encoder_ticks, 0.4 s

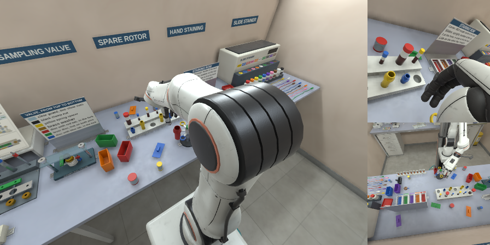R joints 6 -4 124 -57 46 62, 551 -137 151, 1 -4 -100, 64 -76 4, 45, tips 21 33 177, 34 99 178, 9 100 178, -14 57 89, -31 56 81. Torso joints 433. Base. Head -32 45. Camera 10 113 702, 60 -37 -70, -52 -85 0
2114,2000,3461,1400,2572,2754,45,21,33,177,34,99,178,9,100,178,-14,57,89,-31,56,81,433,0,0,2048,1689,2557

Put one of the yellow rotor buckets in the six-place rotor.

2072,2203,3247,1364,2724,2866,45,21,33,177,34,99,178,9,100,178,-14,57,94,-30,56,84,433,0,0,2048,1689,2557
